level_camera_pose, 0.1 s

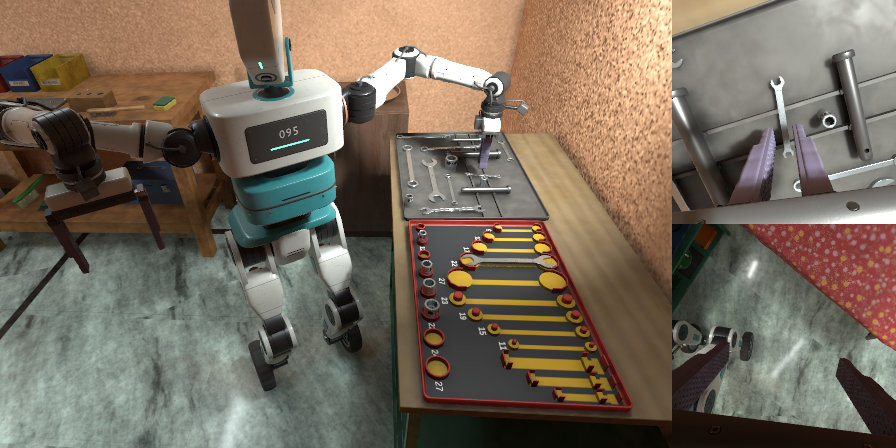R -444 529 596, 0 100 0, -90 0 -43, 128. L 442 722 1190, 0 100 0, -22 0 -98, 22. Base. Camera 787, -3 63 78, 100 5 0
R389632399500600500410500457128 L610681548500600500478500402022 B500500500

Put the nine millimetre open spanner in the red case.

L610681547500600500478500402022
